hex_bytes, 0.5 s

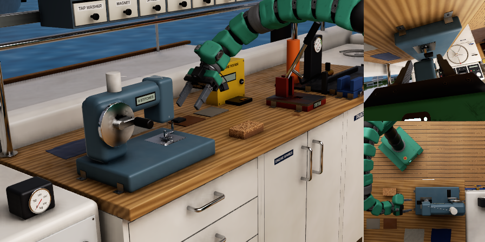R 1 439 1644, -51 64 -58, 75 -1 -66, 62. Camera 1471, -1 29 96, 100 5 0

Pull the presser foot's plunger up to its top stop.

7FE8008317EB7E97EF769
